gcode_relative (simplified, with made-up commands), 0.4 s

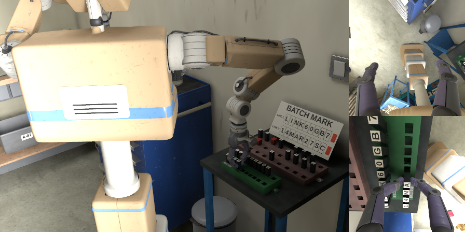R 169 -415 50, 0 0 -100, -64 77 0, 8, tips 0 -13 145, 0 12 146. L 398 99 388, 0 0 -100, 0 -100 0, 126, tips 0 75 146, 0 -74 147. Base. Camera -1059 -342 859, 89 11 -44, 9 -99 -8

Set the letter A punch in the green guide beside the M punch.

T1 G91 G1 X0.0 Y0.0 Z18.9 A0.0 B0.0 C0.0 S17.9
T1 M100 (thumb) 0.0 -10.1 2.3
T1 M100 (index) 0.0 13.1 3.4
